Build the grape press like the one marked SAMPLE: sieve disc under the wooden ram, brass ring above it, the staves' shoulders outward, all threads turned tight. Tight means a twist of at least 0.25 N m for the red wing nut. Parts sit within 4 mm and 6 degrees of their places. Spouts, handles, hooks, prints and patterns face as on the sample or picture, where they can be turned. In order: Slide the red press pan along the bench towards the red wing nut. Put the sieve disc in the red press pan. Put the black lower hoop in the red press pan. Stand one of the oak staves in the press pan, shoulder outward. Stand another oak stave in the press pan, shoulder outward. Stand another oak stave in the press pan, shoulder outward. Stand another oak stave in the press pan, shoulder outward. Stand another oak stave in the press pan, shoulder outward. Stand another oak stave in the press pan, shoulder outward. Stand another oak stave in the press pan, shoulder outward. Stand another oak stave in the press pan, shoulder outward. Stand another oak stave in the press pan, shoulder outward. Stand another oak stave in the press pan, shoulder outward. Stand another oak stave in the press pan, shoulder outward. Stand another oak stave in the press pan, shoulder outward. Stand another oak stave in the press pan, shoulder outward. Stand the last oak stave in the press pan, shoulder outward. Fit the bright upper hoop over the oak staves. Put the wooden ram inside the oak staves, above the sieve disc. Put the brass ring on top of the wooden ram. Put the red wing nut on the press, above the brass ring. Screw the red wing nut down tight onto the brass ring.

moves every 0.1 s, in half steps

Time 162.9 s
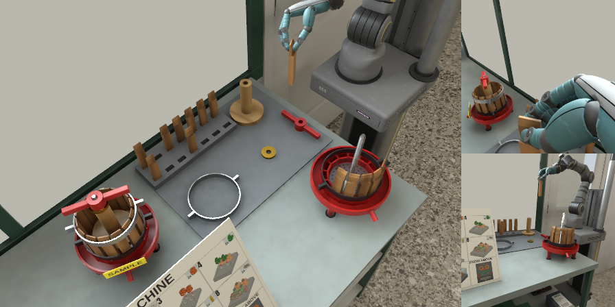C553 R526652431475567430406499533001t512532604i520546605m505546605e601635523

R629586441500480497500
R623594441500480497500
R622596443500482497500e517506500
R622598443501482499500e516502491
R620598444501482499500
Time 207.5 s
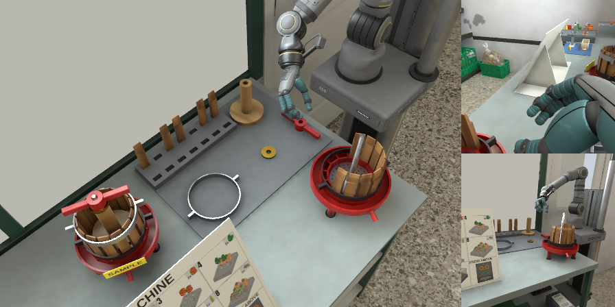C553 R528698428545569443424496435027t512519604i520559605m505559605e585631507

R346496535501570499500
R348502534500572500500
R348510534499572499500
R349518532499572499500
R349528532499570499500
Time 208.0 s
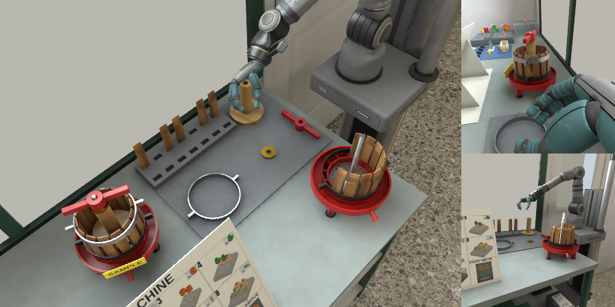C553 R495699434511568428402497482027t512519604i520559605m505559605e579632501

R351536531499570499500
R352542530499570499500
R355546530499572499500
R356550528499570499500
R356552526500570497500
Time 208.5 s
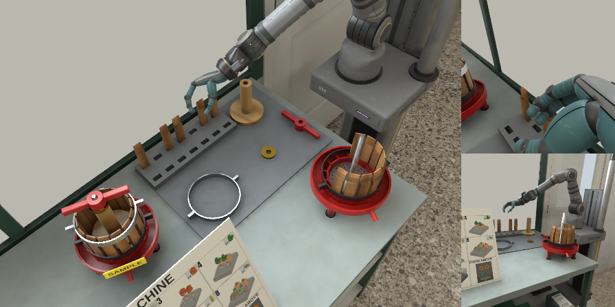C553 R462708441475567430406499533027t512519604i520559605m505559605e565638487

R358556524500568500500
R365560523500566500500
R396562515499558501500
R433560508499550501500e464588427
R470544501499534501500e484558451
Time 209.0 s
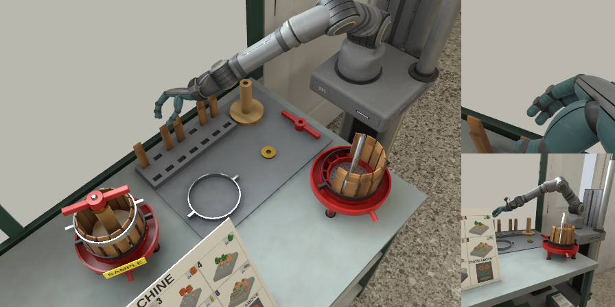C553 R438721445448567447429501570027t512519604i520559605m505559605e552656466

Re495530474
hold
hold
hold
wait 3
R501500501
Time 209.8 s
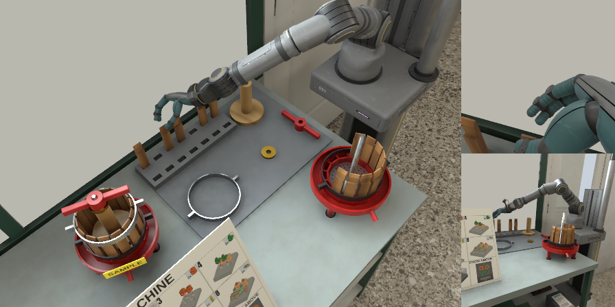C553 R437723445445567449432500573027t512519604i520559605m505559605e552660463

hold
hold
hold
R499514501t501503500i500498500m500498500
R497528500503498500500t501506500i500496500m500495500
R499540499
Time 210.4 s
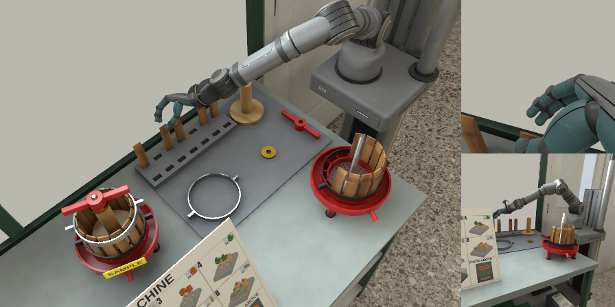C553 R438724445445567449432500573023t513522604i520557605m505557605e552661462

R499540499t500505500i500496500m500495500
R499526499t500504500i500496500m500495500
Rt500504500i500496500m500495500
R500502500t500504500i500496500m500495500
Rt500504500i500496500m500495500
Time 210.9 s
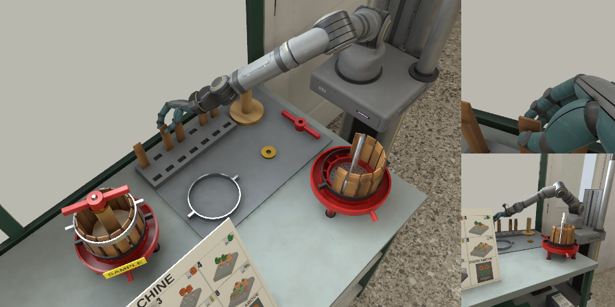C553 R437730445446567449431499573009t513528604i520551605m505550605e551665459

R500500500t500504500i500496500m500495500
Rt500504500i500495500m500495500
Rt499500500i500495500m500499500
Rm500500499
Rt500506498i499499499m500497498
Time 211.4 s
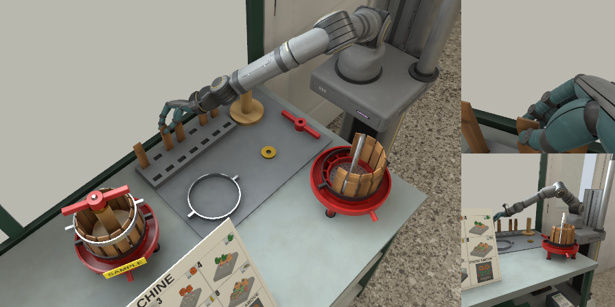C553 R437730445446567449431499573004t513529605i521545606m505546606e551665459

Rt501511497i499499499m500495498
Rt502514495i499497498m499494497
Rt501512496
Ri499495498m499494497
hold
hold
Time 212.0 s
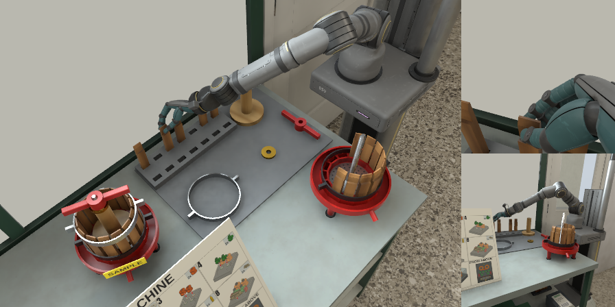C553 R437730444446567450431499573002t513532604i520546605m505546605e551665459

R500478503
R501456504497502500500
R503428503
R508416500499498499500
R530420497500482500500
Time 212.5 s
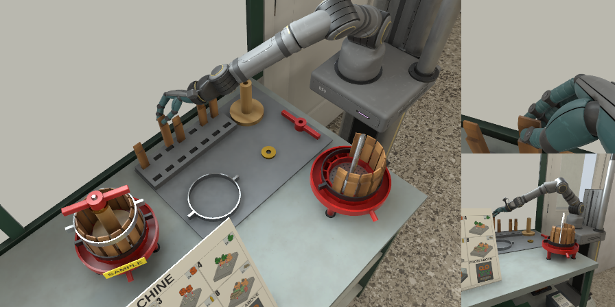C553 R438718445446567449431500573002t513532604i520546605m505546605e552658465

R557432490500462500500
R587454484500444500500
R604468479500434500500
R612480476500428500500
R614482475500426500500
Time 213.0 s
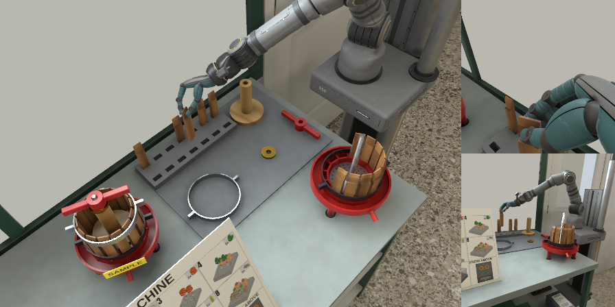C553 R458709440471567431407499538002t513532604i520546605m505546605e563643476

R613482473501424499500
R614482472501424499500
R614482472500424497500
R614482472499426499500
R613480471500426497500
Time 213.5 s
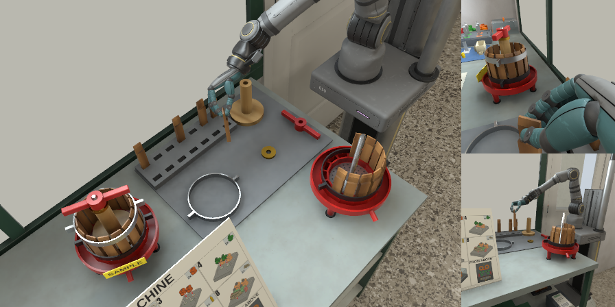C553 R484705435511567427401499484002t513532604i520546605m505546605e569636489

R613480471501426499500
R613480471501424499500
R611482469500424500500
R613482468500424497500
R614480466500424497500
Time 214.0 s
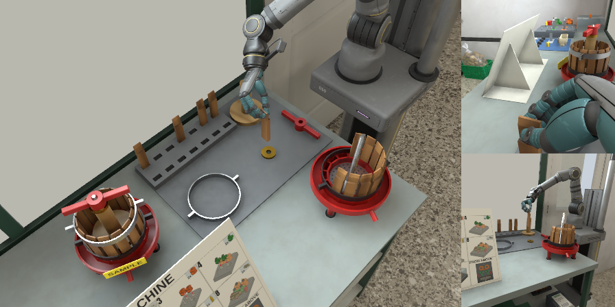C553 R510701429548567444424499435002t513532604i520546605m505546605e572634492

R614480466500424497500
R613478465500426500500
R613480465500426500500
R614480464501426499500
R617480464500424497500
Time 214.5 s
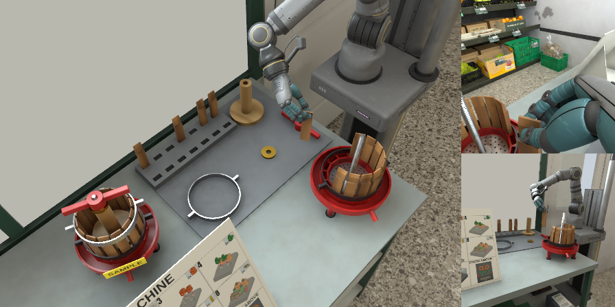C553 R536696423570567478470500405002t513532604i520546605m505546605e572634490

R616482465500426497500
R610494468499430499500
R597510472500438500500
R570536481500458500500
R543552490
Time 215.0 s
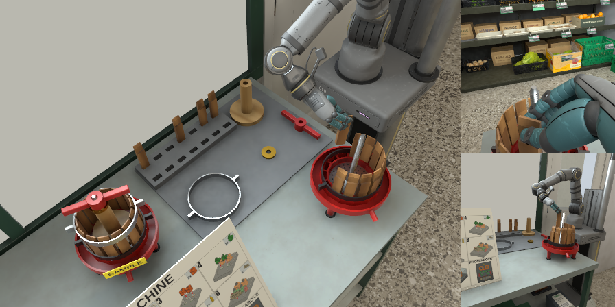C553 R557698418573567511515500401002t513532604i520546605m505546605e572636484

R518546499
R507526502
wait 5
R497498500
hold
hold
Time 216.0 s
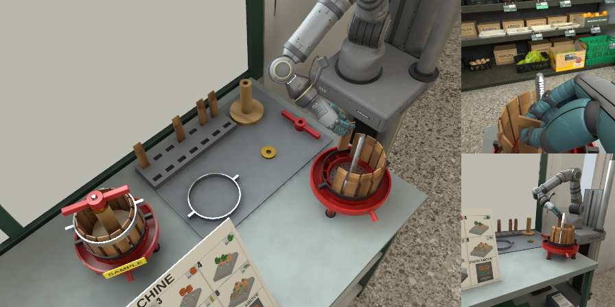C553 R559703418573567511515500401002t513532604i520546605m505546605e571637482

hold
R503500503496498498500
R507504507493498498500
R508512506493498498500
R505520506
R503524503i498494498m500495498
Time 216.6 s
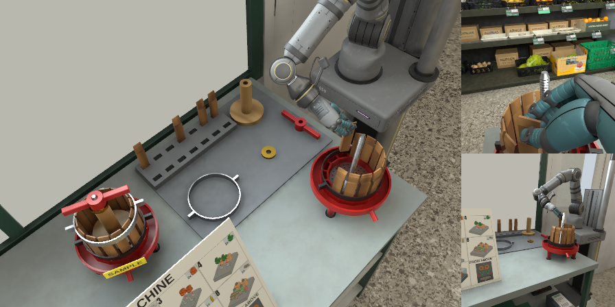C553 R560705419574567510516496401002t513532604i520546605m505546605e571637482

R501526504
R500524506
R500520508
R500514506
hold
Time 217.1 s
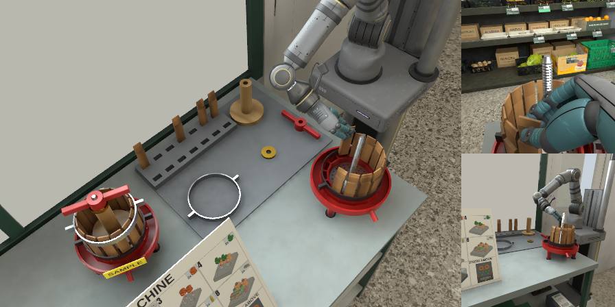C553 R560710420574567510516496401002t513532604i519546605m505546605e570638481

hold
hold
hold
R499502501499500501500
R499504501
R499508501
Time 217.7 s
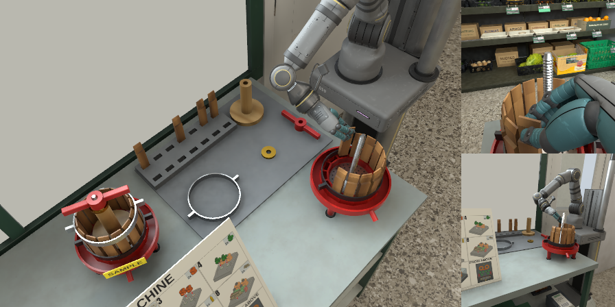C553 R560710420573567509516496401002t513532604i519546605m505546605e570638481

R499510501
R500514500
R500514500
R500514500
R499512501
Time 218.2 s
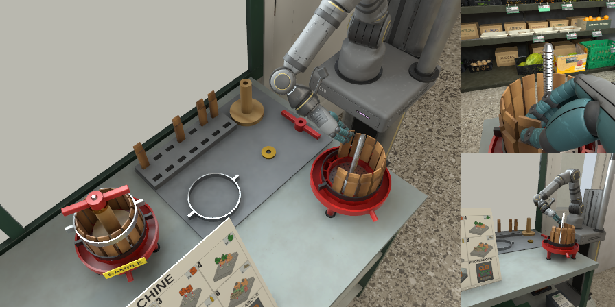C553 R561713420573567509516496401002t513532604i519546605m505546605e570639479

R499512501
R499512501
hold
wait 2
R499500499t501508497i500496498m500496498
R499502499t500503499i500499499m500499499
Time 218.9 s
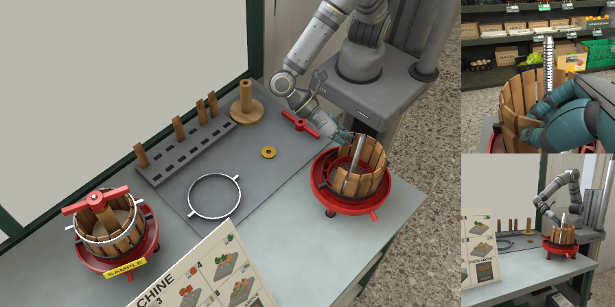C553 R560715420573567509516496401002t513532604i519546605m505546605e569639478

Rt500499500i500501500m500501500
R499502501t500499500i499501500
R499502501t500498500i499502500m500502500
R499498501t500498500i500503500m500503500
R499466501t500495500i500506500m500506500
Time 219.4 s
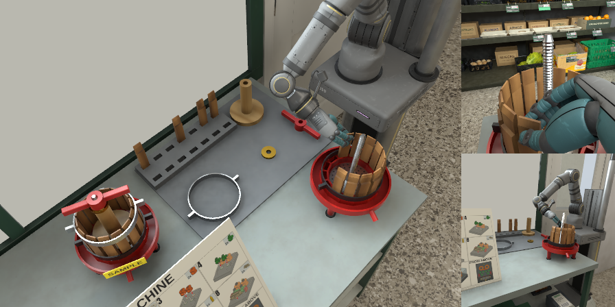C553 R560716420573567509516496401007t512529605i519549605m505548605e569639478

R491436503500504500500t500490500i501510500m500511500
R460430505500520500500
R422450511501538499500
R384478514500558497500
R364498519500568494500e483504505
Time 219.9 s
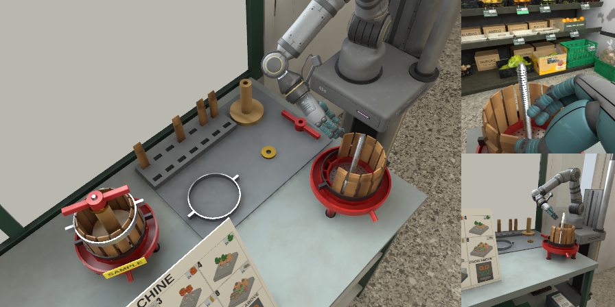C553 R550705420574567496498496400027t512520605i520559605m505559605e570637484

R357512520499574496500
R354516520500574494500
R354516520500574497500
R354514520499574496500
R355514519497574497500
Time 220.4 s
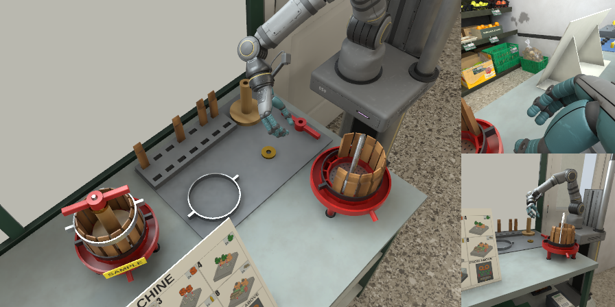C553 R518708423564564457446497416027t512520605i520559605m505559605e565639484

R357516517497576497500
R358516516497576497500
R358516516497576497500
R360514514497576497500
R358514513497576497500
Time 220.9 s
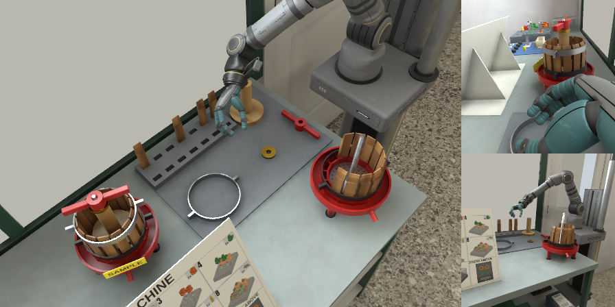C553 R487711425533562429410498457027t512519605i520559605m505559605e559642481

R360514512496576498500e477528467
R360516512496576498500
R361516510497576500500
R360516509496576501500
R361516507496576501500
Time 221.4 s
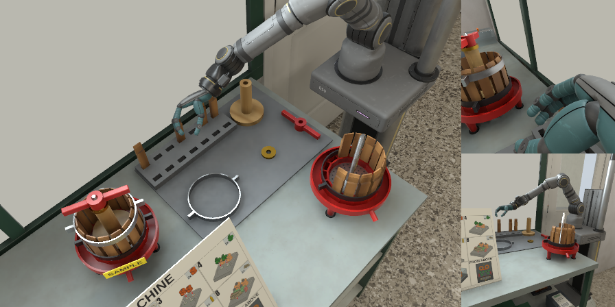C553 R455714428491559420401499511027t512519605i520559605m505559605e553650474

R360516506496576501500
R360520506496576501500
R364528505496574501500
R395538503496568501500
R432542501496558501500
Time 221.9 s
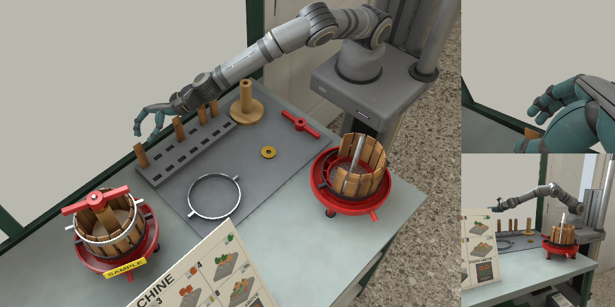C553 R425719429450557435421500561027t512519605i520559605m505559605e540668469

R470532498497538503500
hold
hold
R500500500
hold
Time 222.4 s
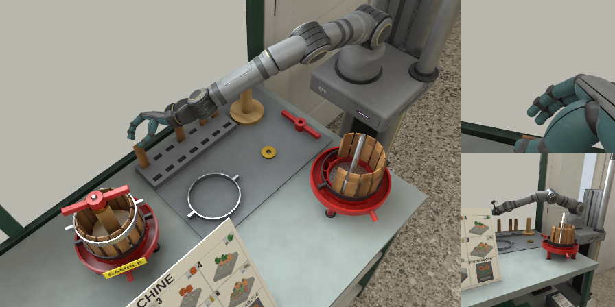C553 R421723429439556443432500573027t512519605i520559605m505559605e538677466

hold
hold
R501500501
R503500500
hold
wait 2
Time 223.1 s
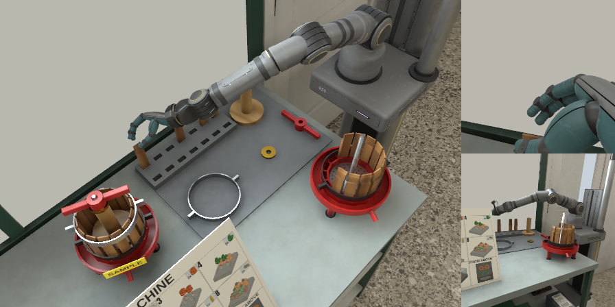C553 R421723429439556443432500573027t512519605i520559605m505559605e538677465

R500514500t500504500i500498500m500497500
R499528499t500506500i500496500m500495500
R499540499m500495500
R499540499t500505500i500496500m500495500
R500528500t500504500i500496500m500495500
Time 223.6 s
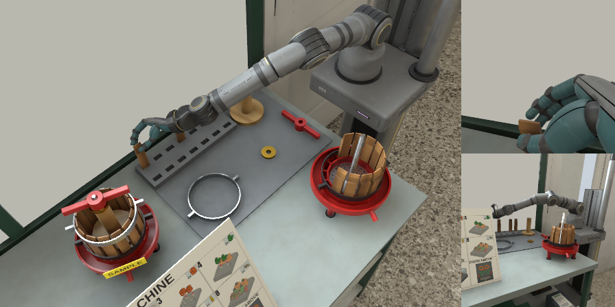C553 R421730429439556443432500573015t513526605i520554605m505553605e538681464

Rt500504500i500496500m500495500
R499502501t500505500i500496500m500494500
Rt500505500i500496500m500494500
Rt500505500i500496500m500494500
Rt500502500i500495500m500498500
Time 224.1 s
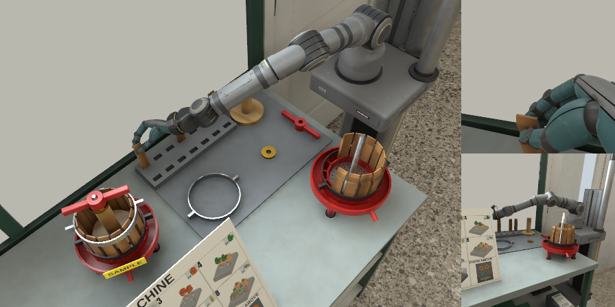C553 R421731429439556443432500573004t513531605i520548605m506547606e537682464

Rt500500499i500495500m500500499
Rt500500499i500495500
Rt500506498i500499499m500496498
Rt501511497i499499499m499494498
Rt501515495i499497498m499493497
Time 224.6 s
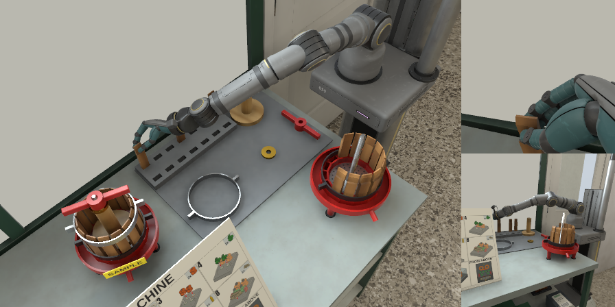C553 R421731429439556443432500573002t513532604i520546605m505546606e537682464

Rt501513496
Ri499495498m500493497
hold
hold
R501478501
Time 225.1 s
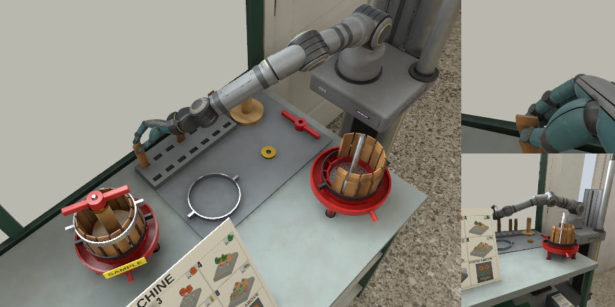C553 R421731429439556443432500573001t513532604i520546605m506546606e537682464

R501456504
R501426504
R506414503500498500500
R524412499500484500500
R550420497500466500500
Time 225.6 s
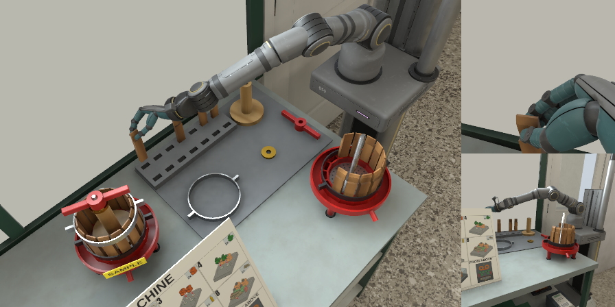C553 R423715429442556441429500570001t513532605i520546605m506546606e539672467

R575434495500446500500
R592446496500434500500e546392561
R601454493501426499500e530404590
R602454489500424500500e521420604
R602452486500424500500
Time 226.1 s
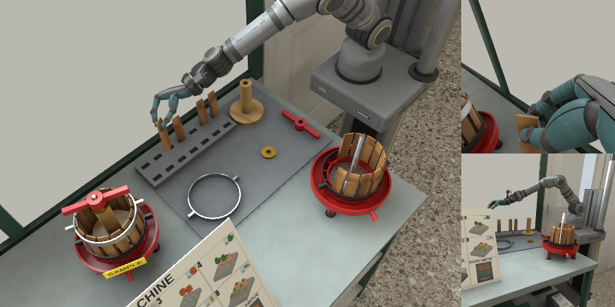C553 R443704427476556420404499528001t513532605i520546605m506546606e548650480

R605454486500424500500
R604456487501424499500
R604458487500422497500m499492496
R601460487500424497500
R601464487500424497500
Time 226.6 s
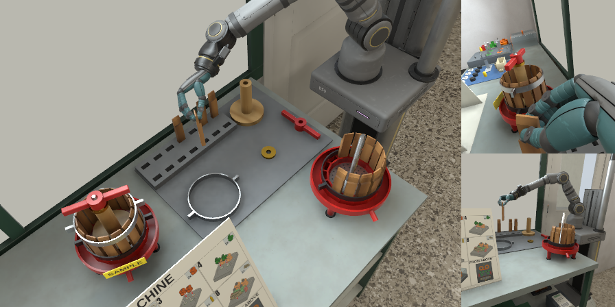C553 R468694424522556420404499473001t513532605i520546605m506546606e552643490

R601470484501424499500
R602474483500424500500
R604478482500424500500
R605482480499424499500
R605488480501424499500
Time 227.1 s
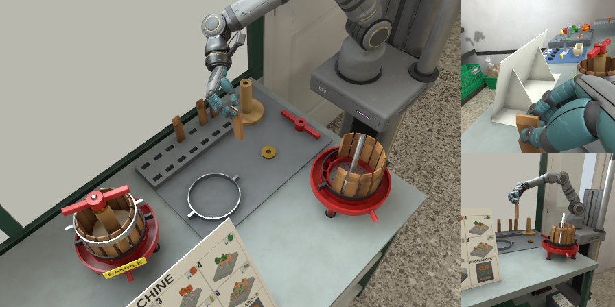C553 R492689421561556444433499426001t513532605i520546605m506546606e551643491

R607494479501424499500
R608498478500424500500
R610504476499424499500
R611508475499424499500
R612512476501426499500
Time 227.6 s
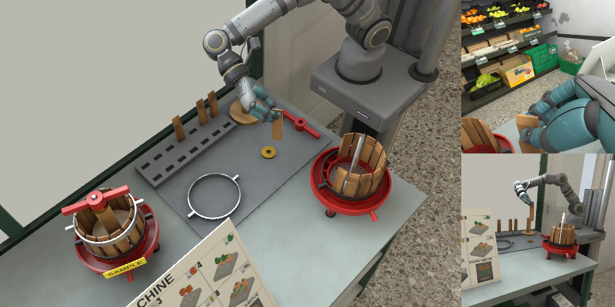C553 R516690418581556485482500402001t513532605i520546605m506546606e549647487

R615512476501426499500
R615514476500426500500
R615514476500426500500
R614516478500426500500
R607522482500432500500
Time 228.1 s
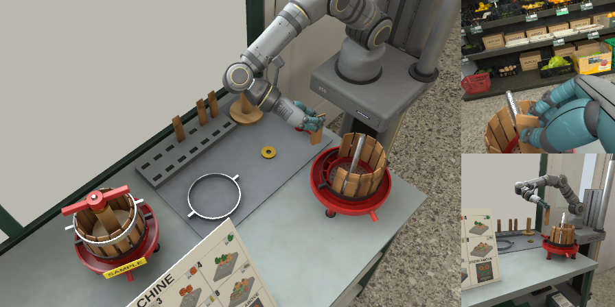C553 R541693415577556531537500407001t513532605i520546605m506546606e549651478

R594534486501440499500
R567552492500460500500t502511496
R541564500
R517550503
R506526503
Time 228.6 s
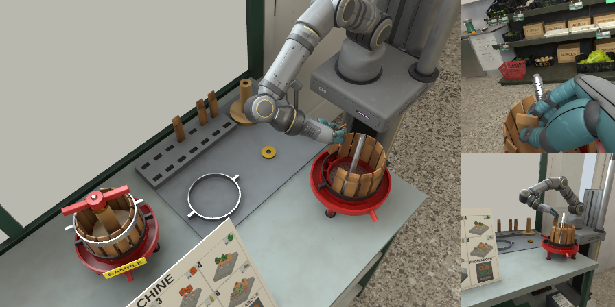C553 R553703414568556547557500418001t514532605i520546605m506545605e550654471

hold
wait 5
R497498503
hold
Rt500511496
hold
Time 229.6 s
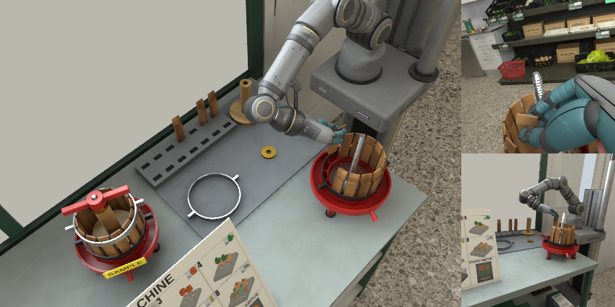C553 R553704414568556547557500418001t514532605i520546605m506545605e550654471

hold
R504500504492496494500
R507502507486494491500
R507504507486494491500
R504504504
R501512501
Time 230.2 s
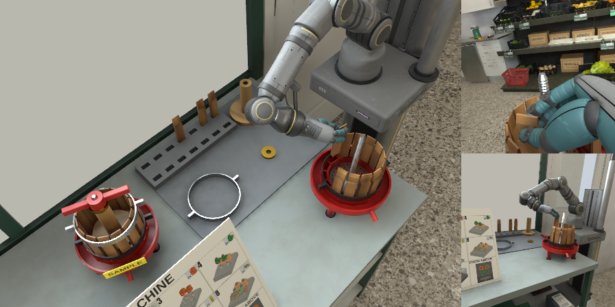C553 R554704415569557545559492420001t514531605i520546605m506545605e549654471

R501520501
R500526503e500506492
R500524506
R498522507
R497520508
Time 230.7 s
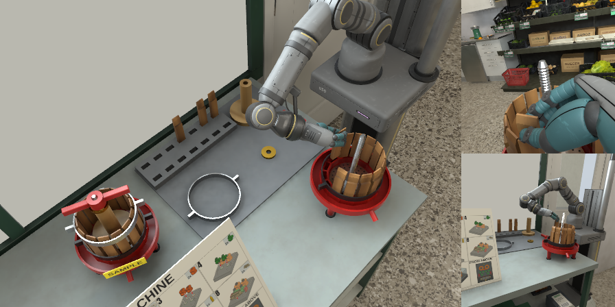C553 R554709416569556545559492420001t514531605i520546605m506545605e549655470

R497514508
hold
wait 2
R500500500
R499502499
R497506500
